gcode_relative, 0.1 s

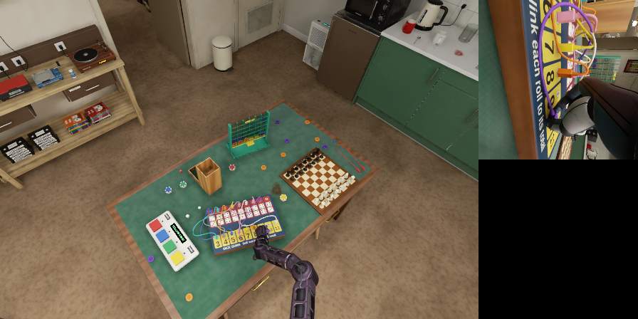R 536 -496 51, -8 -69 -72, 99 -11 0, 3, tips 13 28 105, 13 51 105, 5 36 62, -8 34 55, -18 33 50. Base. Camera 200 -46 1472, 46 -36 -81, -61 -79 0

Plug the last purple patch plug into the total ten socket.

G91 G1 X0.0 Y0.0 Z0.0 A0.0 B0.0 C0.0 S0.0
M100 (index) -0.4 -1.3 -0.8
